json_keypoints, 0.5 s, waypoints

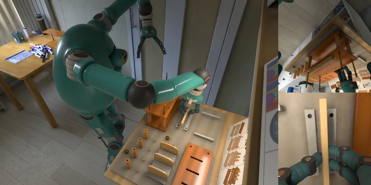R 507 -239 66, -10 6 -99, -90 42 11, 3, tips 0 -9 145, 12 10 146, -12 10 146. L 328 34 249, 12 -48 -87, 98 20 3, 126, tips 0 75 145, 12 -74 147, -12 -74 147. Base. Camera 323 -867 753, -6 75 -66, 100 4 -5
{"right": {"points": [519.4, -246.2, 185.2, 517.6, -244.1, 64.7, 497.3, -234.6, 67.3], "thumb": [0.0, -9.5, 144.6], "index": [11.5, 10.3, 146.0], "middle": [-11.5, 10.1, 146.0]}, "left": {"points": [313.7, 91.6, 353.5, 399.8, 47.9, 251.4, 256.6, 19.1, 247.6], "thumb": [0.0, 75.1, 145.4], "index": [11.5, -74.0, 146.6], "middle": [-11.5, -74.0, 146.6]}, "base": [0.0, 0.0, 0.000]}

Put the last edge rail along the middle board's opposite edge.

{"right": {"points": [471.1, -224.0, 281.7, 472.4, -223.6, 161.3, 454.5, -214.9, 162.8], "thumb": [0.0, 18.2, 127.6], "index": [11.5, -11.9, 134.5], "middle": [-11.5, -11.1, 134.8]}, "left": {"points": [313.6, 91.8, 353.9, 399.6, 48.1, 251.8, 256.4, 19.5, 247.9]}, "base": [-0.1, 0.1, 0.000]}
